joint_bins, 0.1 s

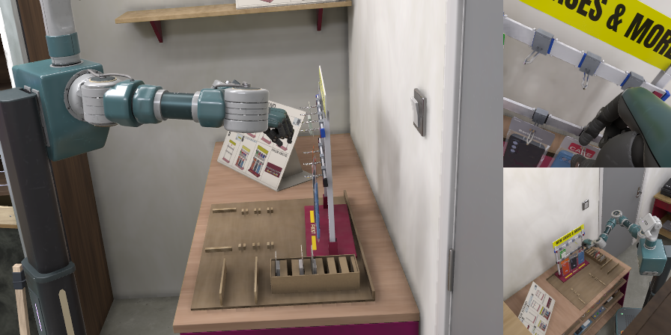R joints 86 58 -98 126 28 -97 121, 541 -233 333, 37 -5 -93, 63 -73 28, 4, tips 15 33 124, 16 60 126, 7 44 74, -10 40 66, -21 39 60. Torso joints 847. Base. Camera -526 -1498 903, 56 75 -36, 78 -62 -8

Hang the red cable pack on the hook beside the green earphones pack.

123 139 120 135 115 132 132 10 128 128 128 128 128 128 128 128 128 128 128 128 128 128 128 127 128 128 128
